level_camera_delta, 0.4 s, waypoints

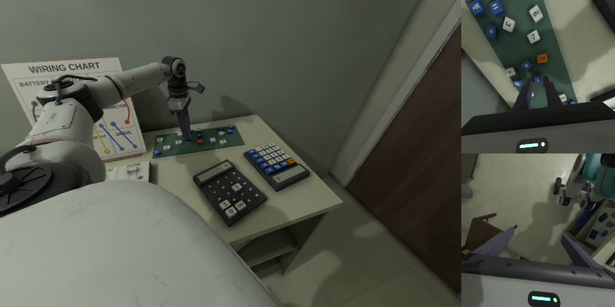R 444 109 -241, 0 100 0, -66 0 75, 128. L -186 396 602, 0 100 0, -3 0 -100, 30. Base. Head 49 40. Camera 434, 0 64 77, 100 0 0

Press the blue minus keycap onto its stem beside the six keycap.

R500500500 L501504500500500500500 B500500500
